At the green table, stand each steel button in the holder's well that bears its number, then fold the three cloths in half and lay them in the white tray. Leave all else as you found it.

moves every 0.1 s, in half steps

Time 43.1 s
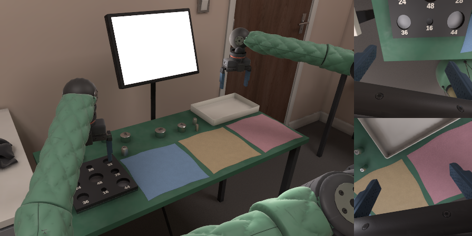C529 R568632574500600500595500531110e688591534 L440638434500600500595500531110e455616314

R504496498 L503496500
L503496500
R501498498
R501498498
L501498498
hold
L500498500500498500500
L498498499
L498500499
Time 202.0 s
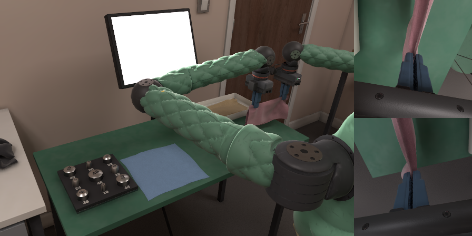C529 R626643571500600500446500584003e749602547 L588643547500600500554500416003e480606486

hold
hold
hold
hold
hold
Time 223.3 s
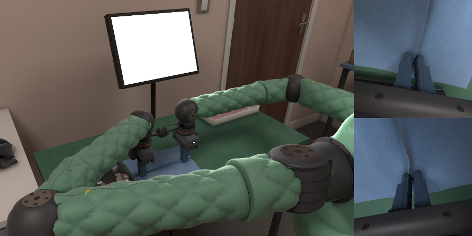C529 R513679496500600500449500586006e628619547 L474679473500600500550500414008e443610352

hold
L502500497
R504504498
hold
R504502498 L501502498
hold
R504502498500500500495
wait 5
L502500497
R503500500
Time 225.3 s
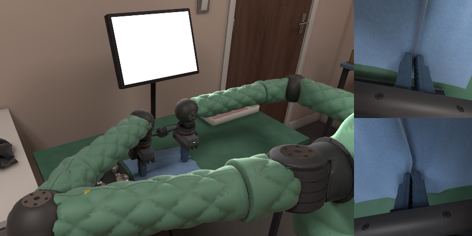C529 R513679496500600500449500586002e628619547 L474679473500600500551500414007e443610352

L501496498500500500500
hold
hold
hold
R501492498 L503492500
R501484498 L503484500
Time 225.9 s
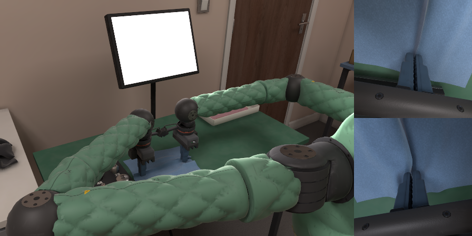C529 R513678496500600500449500586002e628619547 L474678473500600500551500414002e443610352

R503478500 L501476498
R503472500 L501472498
R503466500 L503466500
R501462498 L503462500
R502458497 L503456500
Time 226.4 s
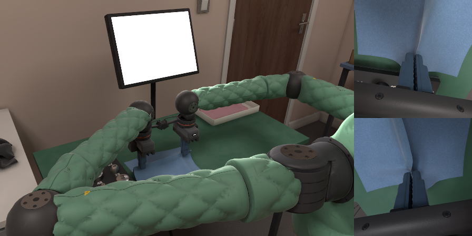C529 R513670496500600500449500586002e628615547 L474670473500600500551500414002e443609351

R502456497e492480497 L501454498
R503452500e492476497 L503454500
R503454500e492480497 L503454500
R503456500e491482498 L504454498
R501454498 L501452498
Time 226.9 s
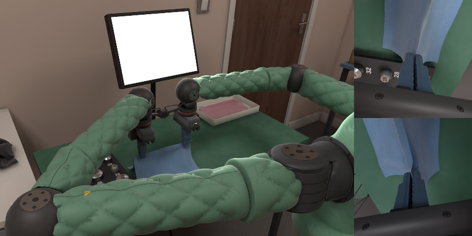C529 R513658496500600500449500586002e628609548 L474658473500600500551500414002e443608351

R501452498 L501454498
R503454500 L503456500
R503458500 L503456500
R501460498 L503458500
R501466498 L503466500
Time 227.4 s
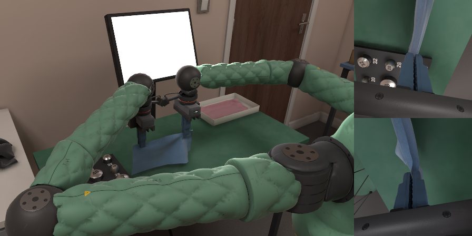C529 R513647496500600500449500586002e628603547 L474647473500600500551500414002e443607352

R503470500 L501472498
R503478500 L501478498
R501484498 L503482500
R501490498 L503488500
hold
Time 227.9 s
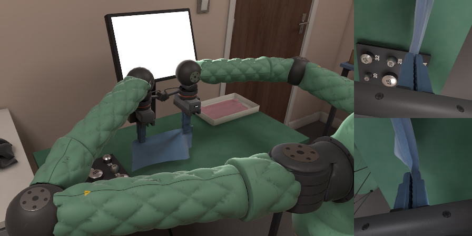C529 R512643496500600500449500586002e628600547 L474643473500600500551500414002e442607353

R504496498
hold
hold
hold
hold
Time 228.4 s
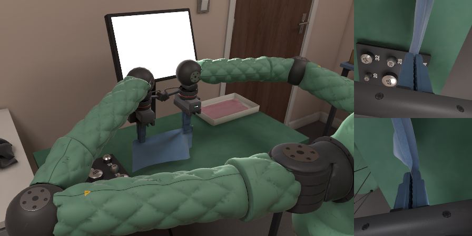C529 R513643496500600500449500586002e628600547 L474643473500600500551500414002e442607353

hold
hold
hold
hold
hold
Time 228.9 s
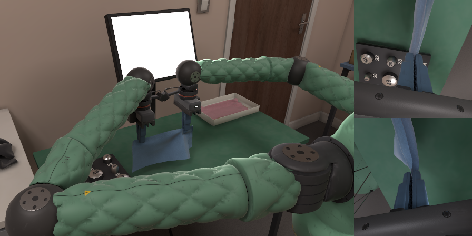C529 R513643496500600500449500586002e628600547 L474643473500600500551500414002e442607353

hold
hold
R511498506 L511496506
R521498516500498500500 L522496514
R533496530 L534496528
R542496537e535504516 L542496537
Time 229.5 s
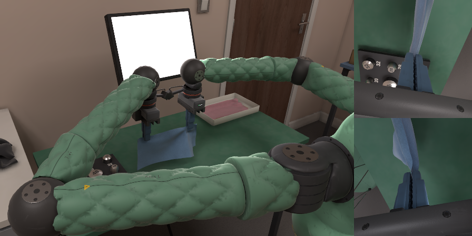C529 R518643501500600500449500586002e632601549 L479643478500600500551500414002e441607358

R554498548e553502522 L555498546
R564498555 L566498555e488504589
R572498564 L573498562500498500500e488506603
R578494569500498500500 L578494569
R582498571e544512511 L582498571e497504618
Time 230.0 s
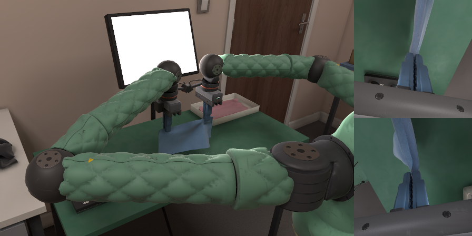C529 R536643518500600500448500585002e653601557 L498643495500600500552500414002e438608383

R582498574e586512519 L583496572
R583498572 L583496570503498500500
R582494571500498500500 L583496570
R580498570 L581498568500498500500
R582498574 L582498571
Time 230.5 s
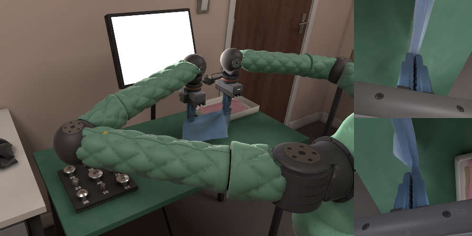C529 R558643539500600500447500585002e678603561 L520643515500600500553500415002e441608416

R582498574e583504502 L583498572e531502618
R580496573500498500500 L584496571e536502615
R579496572 L581494568503498500500e544504611
R582498574 L584498571e550504610
R582498571 L582498571e552504604
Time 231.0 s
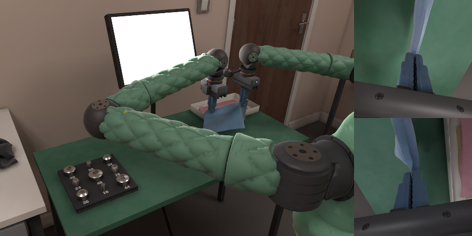C529 R577643558500600499446500584002e702604561 L540643533500600500554500416002e451607447

R580496573501498498500 L582498571e559504604
R574498568 L576498565500498500500e559504594
R574498568 L575496564e560504590
R570498563 L569496562e560502580
R561498558 L560500560e554500568
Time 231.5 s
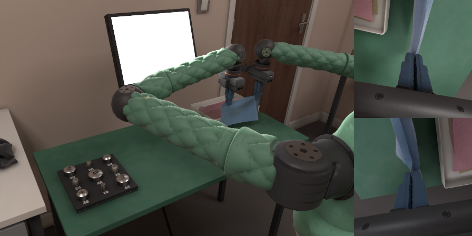C529 R599644579501600500445501584002e721604558 L562643554500600499555500416002e466606471

R544502561498500499500 L546504562506500502500e552506561
R528504566 L528506563508500503500e546508552
R502512557497500498500 L502512557508500503500e529510532
R484518551495500496500 L482518551509500504500e518514519
R474516545498500496500 L471516546509500504500e508510509
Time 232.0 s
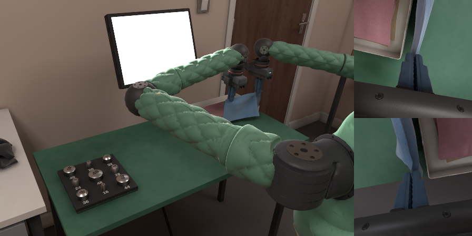C529 R602648595503600495445505584002e721605558 L565647570497600505554506416002e475607482

R473516540498500496500 L470516540509500504500
R474518535497500498500 L474518535508500506500
R476522532497500498500 L479522532506500505500
R478524533 L479524532506500505500
R477524530498500499500 L479524532506500505500
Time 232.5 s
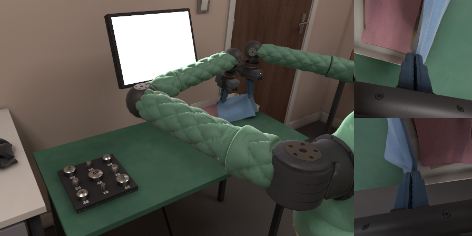C529 R595654606505600492445509583002e710608560 L558654581492599511554514417002e476609483

R480524530497500498500 L479524532506500502500
R478524529497500498500 L479524532506500502500
R477526530497500498500 L477526530506500505500
R479526532 L478526529506500505500
R482524531498500499500 L480524530506500502500e512514511
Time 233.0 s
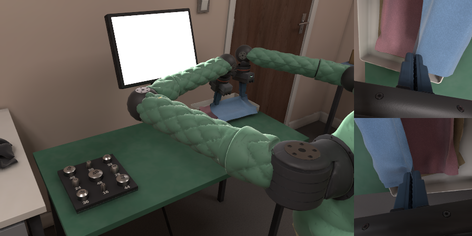C529 R590661614507599489446513583002e699612561 L553661589490598516553519418002e477612484

R480522530498500499500 L482520531506500502500
R481520528e443512502 L482518531503500502500
R482518527e446508502 L482520527
R484518525 L485518524
R484516521 L484518521
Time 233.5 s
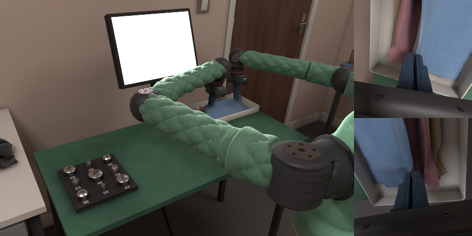C529 R584668623508599488446514583002e689614562 L547668598489598517553521418002e479614485

R488512519 L486512519
R489510514 L489510514
R493508512 L493506512
R496504509 L496504509
R498502503 L499500504
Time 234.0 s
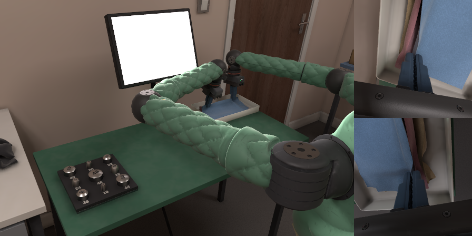C529 R581671627508599488446514583002e683615561 L544671602489598517553521418002e480616486

L500498500
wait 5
R500496497
hold
hold
hold
R502498497500500500522 L501496498500500500522
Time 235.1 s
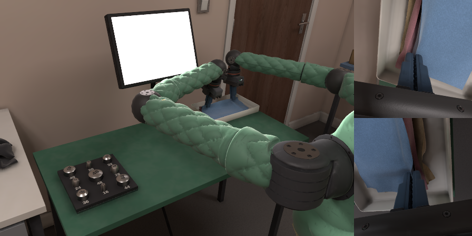C529 R581671627508599488446514583002e683615561 L544671602489598518553521418002e480616487

hold
hold
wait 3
R501496498
hold
hold
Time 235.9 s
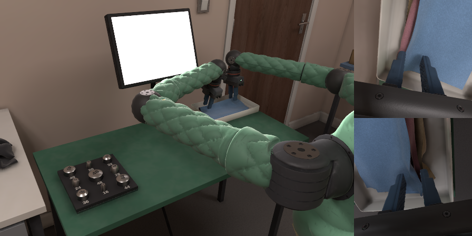C529 R581671626508599488446514583024e683615561 L544671602489598517553521418024e480616487

R501486498 L502488497
R501474498 L505476494
R503458492 L507464490
R508450486500500500505 L509458484500500500505
R515450476503500502500e514486501 L514456475497500498500
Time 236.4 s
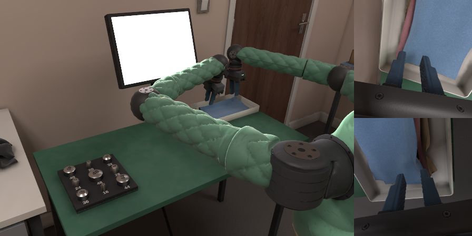C529 R582663625507599489446513583027e684612562 L546663599489598517553521418027e479613486

R520458467506500505515e532486501 L516456469492500494515
R526466459508500506500 L520460463489500494500
R526472455510500507507 L523468460488500493507e503496502
R524476458510500507500 L523474460488500493500e503498502
R519480464506500505504 L519476464490500493504e504500505
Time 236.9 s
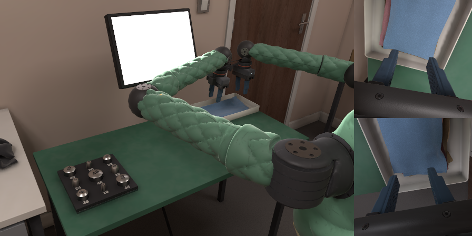C529 R588655614502600498445503584051e701608561 L551655589495600508554509416051e478610484

R516486472505500504500 L515484474494500495500
R512488481503500502500 L510488483495500496500
R506488489 L507488490
R502496494
R500498497500500500500
hold
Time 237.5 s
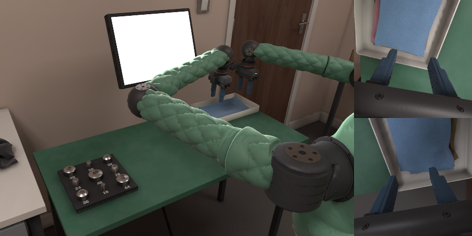C529 R590653611500600500445500584050e706609560 L553653586497600505554506416050e477609484

R502496497500500500503 L501496496500500500503
R508494493 L498494486
R512490487500500500506 L496490475500500500506
R518488479 L493488462
R525486474500500500505 L492486454498500499505
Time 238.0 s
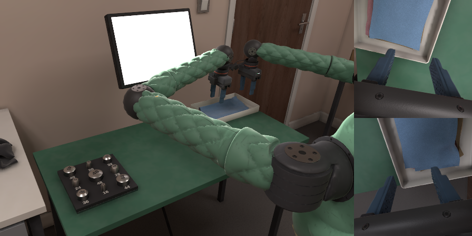C529 R594652607500600500445500584062e710609560 L552651580497600505554505416062e474609481

R530484470 L489484444
R535480466500500500506 L486482435497500500506
R540478460 L485478426e469494462
R545476456500500500507 L484476418498498499507
R546476455 L483474412
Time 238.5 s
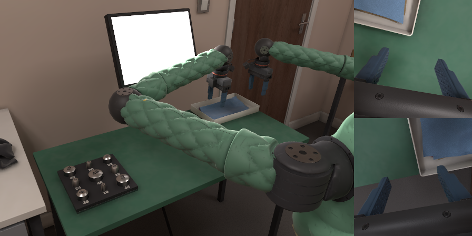C529 R604647598500600501445499584074e722607557 L548646561498600504555504417074e464607469

R548476453498500499507e542496487 L483476410498500499507e482508474
R549476454e540494487 L483476412e467500450
R548476456500500500507e541498486 L483478412497500498507e467492448
R548474453e546498485 L481476408e466494439
R548474453499500502507 L484474411498500499507
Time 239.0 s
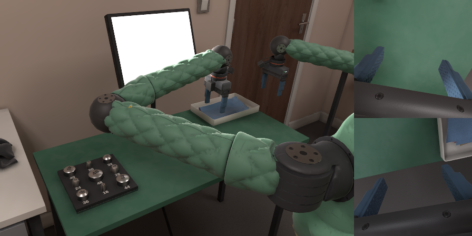C529 R617641585500600501445499584095e737605553 L543641536499600503555503416095e454605452

R549476454 L483476412
R548476456498500499506 L484476415496500499506
R544478458 L484478418
R542478461498500499504 L483478422498500499504
R538480463 L486480429498500499500e480496447
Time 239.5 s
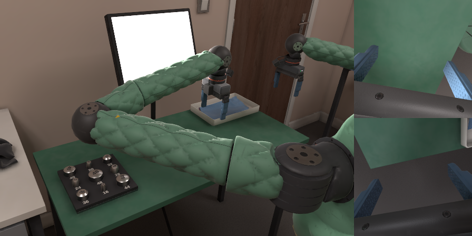C529 R630635574500600500445500584105e749604547 L539635514499600502555502416105e446604435

R532482467500500500503 L490482437498500499503e485496456
R526484475 L493486450e491498468
R523488480 L493488460e494500475
R518490483 L494490468497500500500e493498480
R514492485 L496492475
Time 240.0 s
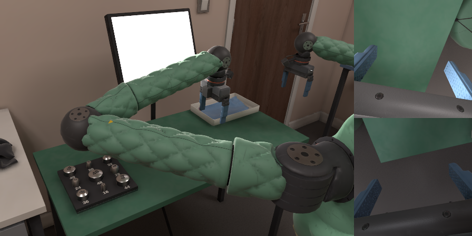C529 R636632568500600500445500584108e757603543 L537632503500600500555501416108e443602424

R509494492 L498494486
hold
hold
L501498498
hold
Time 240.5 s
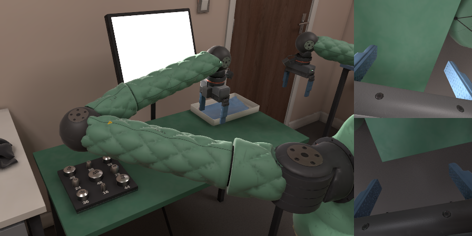C529 R636632568500600500445500584108e757603543 L536632502500600500555500416108e442602423

hold
hold
hold
hold
hold
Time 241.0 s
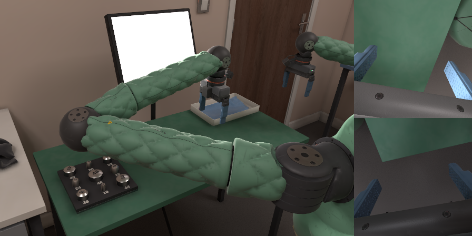C529 R636632568500600500445500584108e757603543 L536632502500600500555500416108e442602423

done
